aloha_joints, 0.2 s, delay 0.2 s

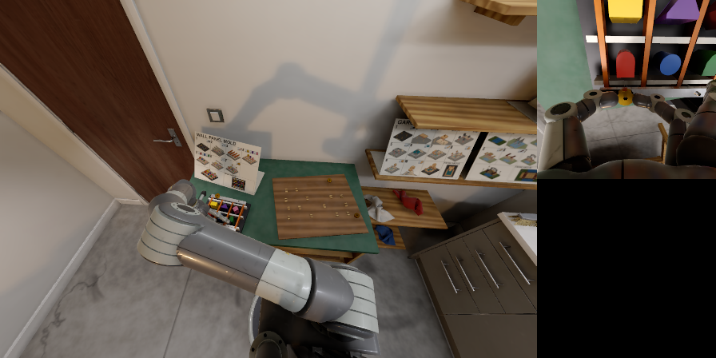R joints -83 66 -35 83 28 56 119, 368 529 915, -1 -5 -100, -19 -98 5, 20, tips 0 -25 157, 30 125 156, 0 19 159, -30 126 156. Torso joints 930. Base. Camera 14 164 1791, 60 6 -79, 9 -100 0
[-1.445, 1.149, -0.603, 1.443, 0.490, 0.984, 2.080, 0.13, 0.000, -0.025, 0.157, 0.030, 0.125, 0.156, 0.000, 0.019, 0.159, -0.030, 0.126, 0.156, 0.930, 0.000, 0.000, 0.000]

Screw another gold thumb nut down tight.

[-1.428, 1.122, -0.571, 1.451, 0.438, 0.967, 1.949, 0.11, 0.000, -0.026, 0.158, 0.030, 0.126, 0.156, 0.000, 0.020, 0.159, -0.030, 0.126, 0.156, 0.930, 0.000, 0.000, 0.000]
